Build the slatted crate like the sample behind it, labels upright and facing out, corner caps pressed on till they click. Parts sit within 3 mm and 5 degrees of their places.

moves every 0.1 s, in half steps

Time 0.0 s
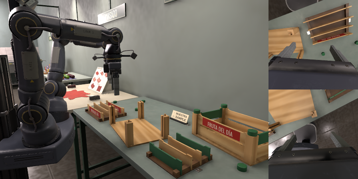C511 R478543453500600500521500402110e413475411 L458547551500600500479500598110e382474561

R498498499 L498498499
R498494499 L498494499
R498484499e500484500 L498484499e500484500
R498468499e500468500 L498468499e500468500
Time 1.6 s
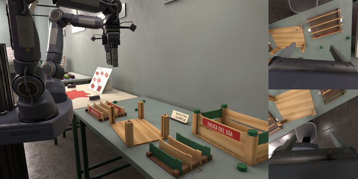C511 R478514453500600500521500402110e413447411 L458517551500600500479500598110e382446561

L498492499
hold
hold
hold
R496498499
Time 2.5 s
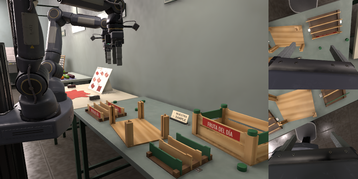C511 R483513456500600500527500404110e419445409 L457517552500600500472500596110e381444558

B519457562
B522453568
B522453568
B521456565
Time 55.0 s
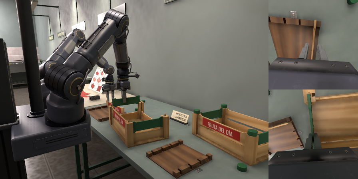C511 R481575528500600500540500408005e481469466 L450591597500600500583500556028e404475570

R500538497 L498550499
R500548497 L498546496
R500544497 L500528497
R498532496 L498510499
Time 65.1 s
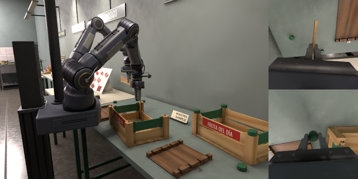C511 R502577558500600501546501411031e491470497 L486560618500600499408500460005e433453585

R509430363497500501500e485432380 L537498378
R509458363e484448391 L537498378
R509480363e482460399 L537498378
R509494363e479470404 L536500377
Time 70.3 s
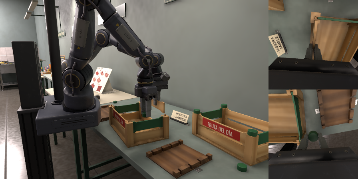C511 R511567446500600500546500411031e462449434 L527569492500600500408500460005e460480519

hold
hold
L497500501498502499500
L498504504
L498508504
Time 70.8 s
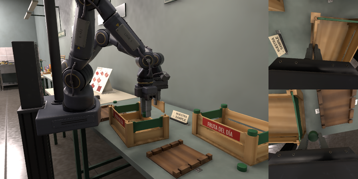C511 R511567446500600500546500411031e462449434 L527569492501600500408500461005e460480520

L496510503
L497510501
L497510501
L497510501
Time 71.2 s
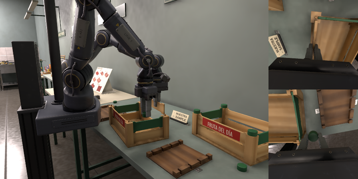C511 R511567446500600500546500411031e462449434 L527572492500600500408500461005e460481519

L497510501
L497510501
hold
hold
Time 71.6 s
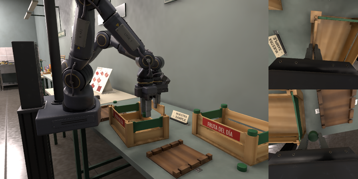C511 R511567446500600500546500411031e462449434 L527574492500600501408500461005e461482519

hold
L497496501496498500500
L498492499
L498482499
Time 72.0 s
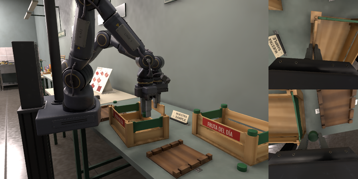C511 R511568446500600500546500411031e462449434 L527573492500600499408499460005e461482519

L499472502496500498500
L499474502
L497482501
hold
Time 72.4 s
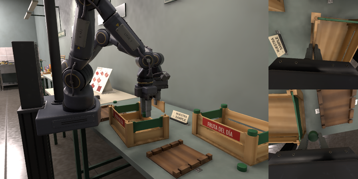C511 R511567446500600500546500411031e462449434 L527569492500600498408499460005e460480521

hold
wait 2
L497502501502498501500
L496506500
L494510499502500501500
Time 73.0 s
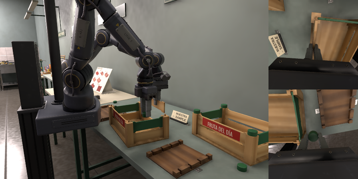C511 R511567446500600500546500411031e462449434 L527570492500600499409499460005e460480520

L496510500
L496510500
L497510501
L496510503
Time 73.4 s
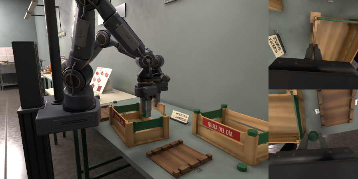C511 R511567446500600500546500411031e462449434 L527572492500600499408499460005e460481519

L496510503
L497510501
hold
L497496501498500499500
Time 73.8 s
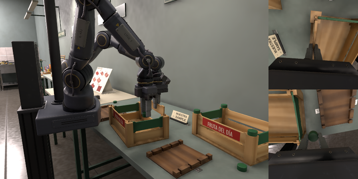C511 R511567446500600500546500411031e462449434 L527574492499600500408499460005e461483519

hold
L497494501
hold
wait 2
L497494501
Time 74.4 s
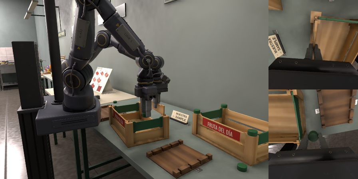C511 R511567446500600500546500411031e462449434 L527573492500600499408499460005e461482519

L497490501
L498480499501502498500
L498476499
L497478501
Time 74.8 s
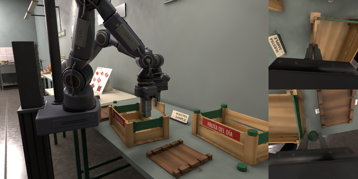C511 R511567446500600500546500411031e462449434 L527570492500600500408500460005e460481519

L496486503
L497492501
L497496501
hold
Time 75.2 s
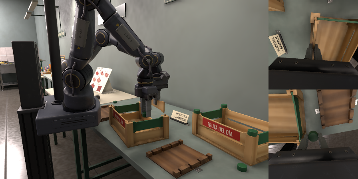C511 R511567446500600500546500411031e462449434 L527568492500600500408500460005e459480519

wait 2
L499502502
L500508504
L500510504498500499500
L498510504
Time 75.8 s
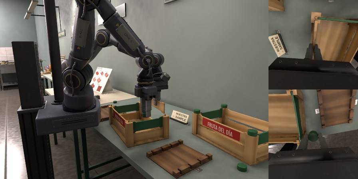C511 R511567446500600500546500411031e462449434 L527570492500600500408500460005e460480520

L497510501
L497510501
L497510501
L497510501
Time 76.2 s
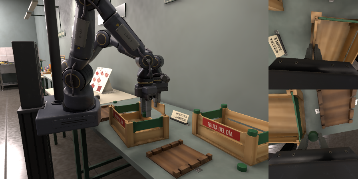C511 R511567446500600500546500411031e462449434 L527573492501600499408500461005e460481520

L497510501
L499506502
hold
hold
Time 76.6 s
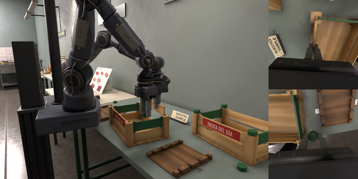C511 R511567446500600500546500411031e462449434 L527574492500600500408500460005e461482519

L497498501500500500500
hold
hold
L497498501498500499500
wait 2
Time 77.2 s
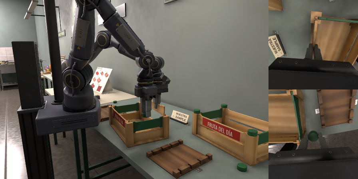C511 R511567446500600500546500411031e462449434 L527574492500600499408500460005e461482519

L498494504498500499500
L498490504
L498480504
L497472501
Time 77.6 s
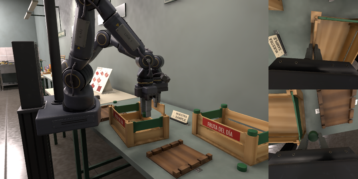C511 R511567446500600500546500411031e462449434 L527572492500600499408500460005e461481520

L498474499499500497500
L498482499
L497492501
hold
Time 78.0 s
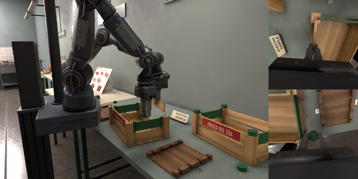C511 R511567446500600500546500411031e462449434 L527569492501600498408500460005e459479520

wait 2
L496502500501500503500
L496508498
L496512498502500501500
L497510501
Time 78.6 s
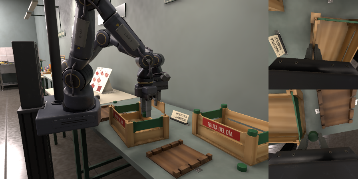C511 R511567446500600500546500411031e462449434 L527570492500600499408499460005e460481520

L497508501
L497510501
L497512501
L497510501
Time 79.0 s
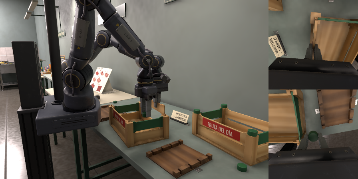C511 R511567446500600500546500411031e462449434 L527573492500600499408500460005e461482519

L497508501
L496506503
L496502503
hold
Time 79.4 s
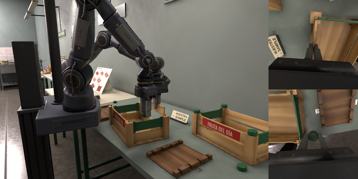C511 R511567446500600500546500411031e462449434 L527574492500600499408500460005e461482519

hold
L497502501
L497508501
L497524501
L497536501
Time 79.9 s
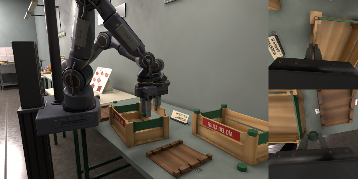C511 R511567446500600500546500411031e462449434 L527577492500600499408500460005e461484519

L497544501
L497542501
L497532501
L497516501500500500519
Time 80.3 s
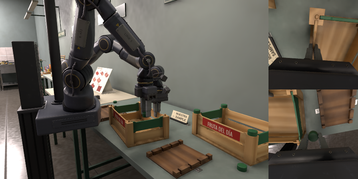C511 R511567446500600500546500411031e462449434 L527586492500600499408500460005e463488518

L497504501
hold
hold
hold
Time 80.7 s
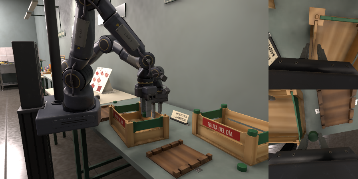C511 R511568446500600500546500411031e462449434 L527586492500600499408500460024e464488518

hold
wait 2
L497492501
L497480501
L499456502
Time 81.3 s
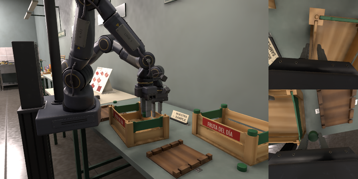C511 R511567446500600500546500411031e462449434 L527585492500600499408500460024e463488518

R500498504 L496438507500500500528
R510498516 L496436525
R525498531 L493446550
R544502551 L492468583500498500500
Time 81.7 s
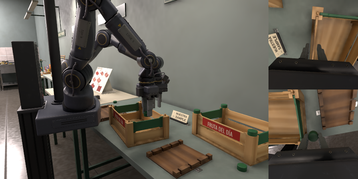C511 R513567449500600500546500411031e464449435 L527573497500600499408500460025e460480522

R558506567 L489486611
R566512578 L488496626
R569514580 L487498632500498500500
R562514572 L487498632
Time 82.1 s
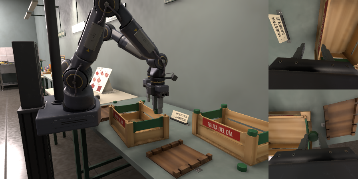C511 R525569462499600499546500411031e478455440 L525571518500600499409500460052e459471535

R551512559 L487498632502498501500
R531508540 L488498631
R518504522 L486498630
R504500509 L486498634500498500500
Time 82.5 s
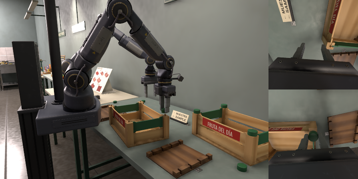C511 R535572473500600499546500411031e486459444 L522571548500600499409500458052e458466549

L487498632
R497498501 L485500636500498500500
L487500628500498500500
L488498635
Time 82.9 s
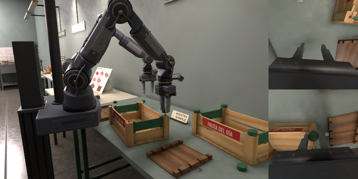C511 R535572473500600500546500411031e486459444 L520571575500600499410499457052e458466564

L488498631503498499500
L487504632
L486514634500498500500
L487538632500498500500
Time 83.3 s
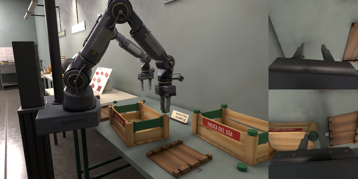C511 R535572473500600500546500411031e486459444 L517572603500600500410500456052e458469578

L488562631
L488584631500498500500
L488594626
L487594619501498498500
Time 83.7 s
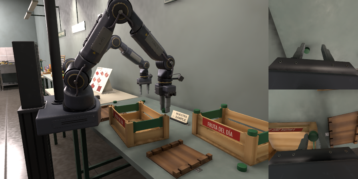C511 R535572473500600500546500411031e486459444 L515586626499600499411499455052e462485594

L491580598
L494552564
L496526534
L499506511
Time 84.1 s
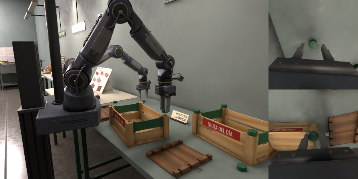C511 R535572473500600500546500411031e486459444 L514601645500600499411500455052e462499603

hold
hold
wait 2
L499498497
R499498497
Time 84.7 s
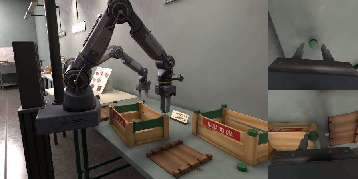C511 R535572473500600500546500411031e486459444 L514601645500600500411500455052e462500603

hold
hold
hold
R498504499
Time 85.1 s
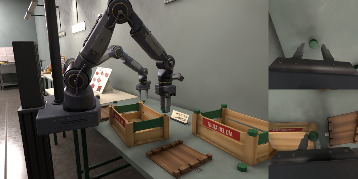C511 R535572473500600500546500411031e486459444 L514601645500600500411500455052e462500603

R498510499502500501500
R498514499
R498514499
R498516499
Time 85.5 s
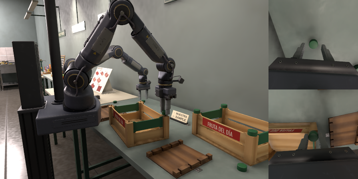C511 R535575473499600500546501411031e488460444 L514601645500600500411500455052e462500603

R496518498
R498518499
R498518499
R498520499
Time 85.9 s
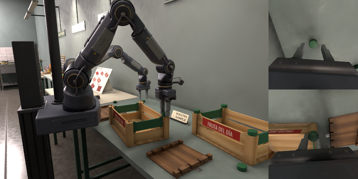C511 R535577473500600500546500411031e489461445 L514601645500600500411500455052e463500603

R498524499
L501500498
hold
hold
hold
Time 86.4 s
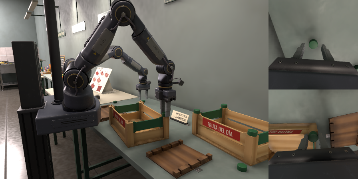C511 R535577473500600500545500411031e490462445 L514601645500600500411500455052e463500603

R496510498 L499508497502498501500
R496502498 L499518497
R496500498 L498524499
R496500498500498500515 L497520501500500500460
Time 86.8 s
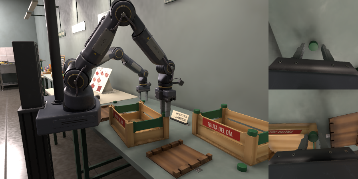C511 R535577473500600500546500411031e489461445 L514605645499600500411500454052e463502603

L498512499500500500460
L498504499500500500460
L498498499
R498498499 L498498499500500500460
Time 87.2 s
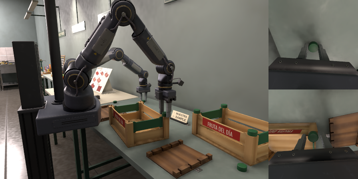C511 R535578473500600500546500411046e489461445 L514606645499600500411499454031e464504603

L498498499501500498468
hold
hold
hold
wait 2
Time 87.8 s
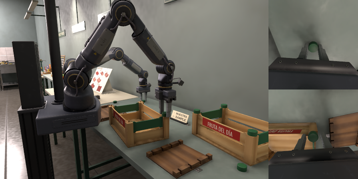C511 R535577473500600500546500411046e489461445 L514606645500600501411500454030e464503603

R498490499 L497492492
R498480499501502498506 L497482479
R503462495 L495456448500502500500
R510450485502502496500 L492432418500504500500
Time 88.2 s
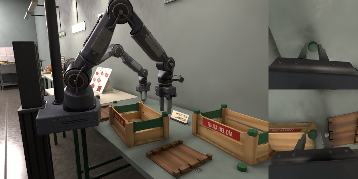C511 R536574472500600500546500411046e487459444 L513602640500600500411500454030e463497600

R530458463504504493500 L490410392500506500500
R550474440506506488500 L489400376499508502500
R567490420508508484500 L490392365499508502500
R577496409507510481500 L487398366499506502500
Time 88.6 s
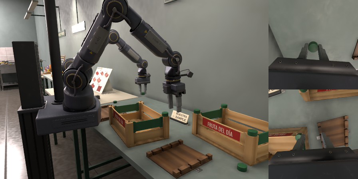C511 R547568459510599505541501409052e483459439 L512580613500600501409501459030e459475585

R579498406508512479500 L486416368497506501500
R582498405508512479500 L487438366497506501500e465442437
R580508404508512479500 L489466367499506502500
R583524403506512479500 L489484367500506500500
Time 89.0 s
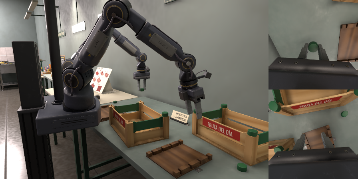C511 R562568442522597509534501406052e486464431 L510570589500600500407500462030e451461571

R580550404506510479500 L488496368500506500500
R579574406506510479500 L487498370498506499500
R580592404505512478500e543608437 L488500368497506501500
R579598406505512478500e542624439 L487500370499506502500
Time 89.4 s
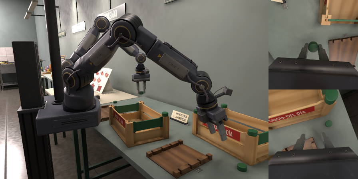C511 R579582422537592511527501404052e494481420 L508569561500600500406500466030e450458557

R570592415504510479500 L489502385500506500500
R561580428503508481500 L490504401500506500500
R540550456503506486500 L492512436498504499500
R520526479 L495516466
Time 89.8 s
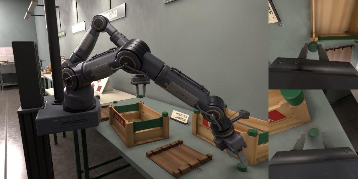C511 R593599406548587511521501402052e499503411 L507571540500600500405500470030e449458546

R507506495 L496512489
L496504498
R498498504
hold
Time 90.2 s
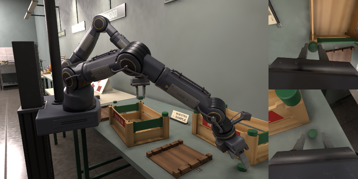C511 R593599406549587511521501402052e500505411 L506572539500600500405500470030e450459546

hold
R497498501
R496498503 L498498504
R496496503
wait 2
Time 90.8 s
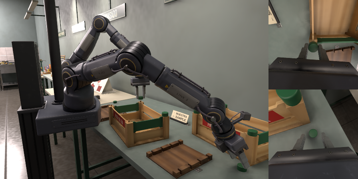C511 R593599406549587511521500402052e500505411 L507572539500600500405500470030e450459546

hold
L497504501
L497508501
L497514501
L497514501
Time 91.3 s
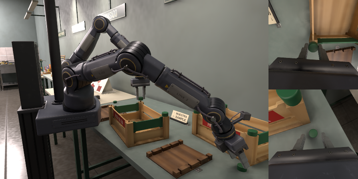C511 R593599406549587511521500402052e500505411 L507574539500600500405500470030e451460545

L497516501
L497516501
L497520501
L497520501
